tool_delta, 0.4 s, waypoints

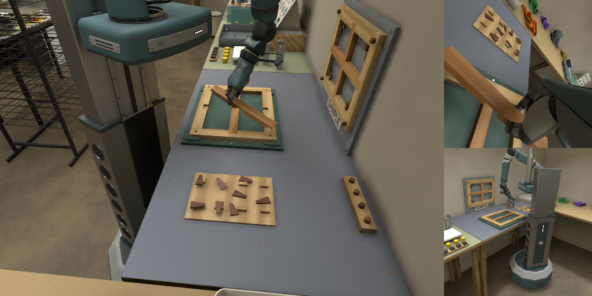R 45 440 840, -17 94 29, -58 14 -80, 11, tips 15 30 124, 15 68 125, 7 45 62. Base. Camera 1366, 1 62 79, 100 -1 0

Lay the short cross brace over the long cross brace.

R500500500500500500489t505542478i510452471m500500500 B535504637
